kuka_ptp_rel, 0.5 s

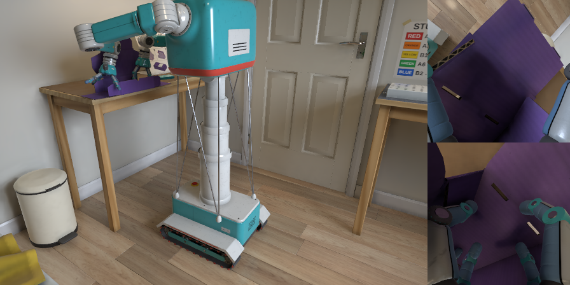R joints 68 19 -64 82 -115 81 75, 477 11 837, 11 18 -98, -99 6 -10, 72, tips 0 -43 123, 42 0 123, 0 42 123, -42 0 123. L joints 68 42 -74 90 -114 97 148, 489 247 826, 3 33 -94, 4 94 33, 126, tips 0 105 99, 105 0 99, 0 -105 99, -105 0 99. Torso joints 426. Base. Camera -737 1162 1133, 50 -78 -38, -84 -54 0

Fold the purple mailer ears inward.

R: PTP_REL {A1 0.36, A2 8.57, A3 3.25, A4 14.28, A5 3.50, A6 6.15, A7 5.32}
R: GRIP(72.5)
R: SET_thumb({thumb_x 0.0, thumb_y 0.5, thumb_z 0.1})
